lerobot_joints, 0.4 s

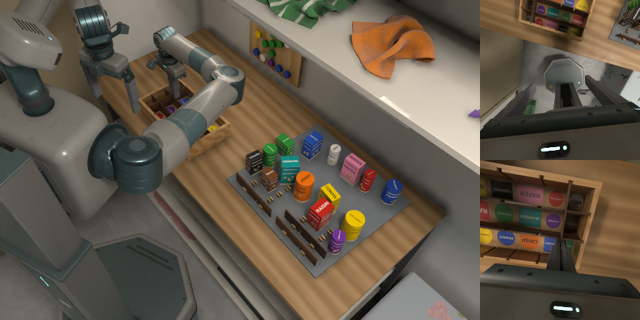R joints 78 5 -88 77 -103 88 -84, 628 70 56, 1 0 -100, 39 92 0, 3. L joints 110 11 -71 136 -60 90 -51, 284 12 339, 0 0 -100, 0 -100 0, 128. Torso joints 688. Base. Camera -333 -711 1177, 55 28 -79, 46 -89 0
{"right_j1.pos": 78.0, "right_j2.pos": 4.5, "right_j3.pos": -88.2, "right_j4.pos": 77.4, "right_j5.pos": -102.9, "right_j6.pos": 88.2, "right_j7.pos": -84.1, "right_grip.pos": 2, "left_j1.pos": 110.3, "left_j2.pos": 11.2, "left_j3.pos": -71.4, "left_j4.pos": 136.3, "left_j5.pos": -60.2, "left_j6.pos": 90.4, "left_j7.pos": -51.4, "left_grip.pos": 100, "t1.pos": 688.1, "forward.pos": 0.0, "left.pos": 0.0, "turn_left.pos": 0.0}

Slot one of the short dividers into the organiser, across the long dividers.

{"right_j1.pos": 78.0, "right_j2.pos": 4.6, "right_j3.pos": -88.5, "right_j4.pos": 77.9, "right_j5.pos": -103.5, "right_j6.pos": 88.1, "right_j7.pos": -83.5, "right_grip.pos": 11, "left_j1.pos": 110.3, "left_j2.pos": 11.2, "left_j3.pos": -71.3, "left_j4.pos": 136.3, "left_j5.pos": -60.2, "left_j6.pos": 90.4, "left_j7.pos": -51.4, "left_grip.pos": 100, "t1.pos": 688.0, "forward.pos": 0.1, "left.pos": 0.0, "turn_left.pos": 0.0}
